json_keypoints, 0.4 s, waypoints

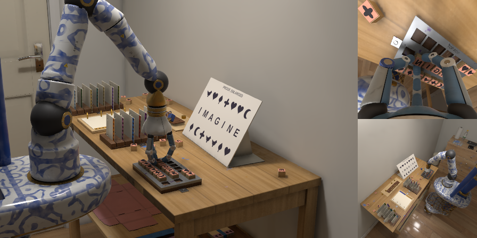R 391 14 39, -1 -2 -100, 5 -100 2, 19, tips 0 -15 145, 17 9 146, -16 8 146. Base. Camera -287 -1390 679, 45 84 -31, 88 -47 0
{"arm": {"points": [392.0, 16.7, 158.9, 390.0, 33.7, 38.5, 391.8, -5.1, 39.3], "thumb": [0.0, -15.4, 145.5], "index": [17.1, 9.2, 146.2], "middle": [-15.7, 7.6, 146.0]}, "base": [0.0, 0.0, 0.000]}

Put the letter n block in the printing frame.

{"arm": {"points": [391.7, 16.5, 158.9, 389.6, 35.9, 38.5, 391.7, -7.6, 39.3], "thumb": [0.0, -18.4, 144.4], "index": [19.1, 10.2, 145.2], "middle": [-17.6, 8.7, 144.9]}}
